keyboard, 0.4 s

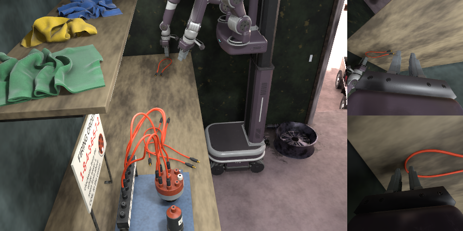R -107 967 2151, 0 100 0, -13 0 -99, 23. L 4 760 1633, -31 92 24, -62 -1 -78, 24. Base. Camera 1831, -3 58 81, 100 6 0

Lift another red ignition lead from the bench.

R> a7 f17 s1 q13
